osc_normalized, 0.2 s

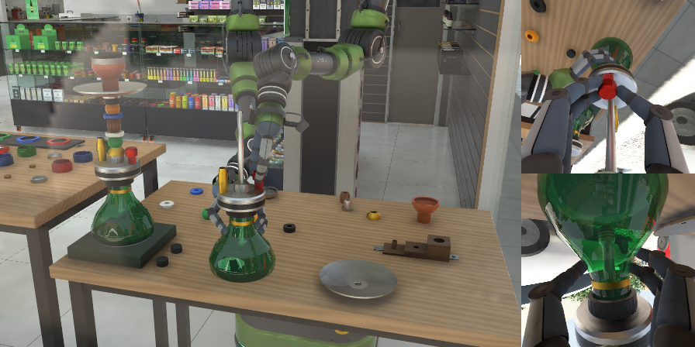R 632 -39 801, 76 45 -46, -51 86 1, 61, tips 0 -37 145, 12 46 147, -12 36 146. L 615 -1 926, 6 -17 -98, 94 34 0, 18, tips 0 19 145, 12 -17 146, -12 -16 146. Base. Camera 1652 321 1277, -91 -28 -31, -29 96 0

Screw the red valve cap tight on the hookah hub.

[0.000, 0.002, 0.000, 0.000, 0.000, 0.000, 0.28, 0.000, 0.000, 0.000, 0.000, 0.000, 0.000, 0.000, 0.000, 0.000, 0.007, 0.003, -0.001, 0.002, -0.004, -0.430, 0.95, 0.000, 0.000, 0.000, 0.000, 0.000, 0.000, 0.000, 0.000, 0.000, 0.000, 0.000, 0.000]
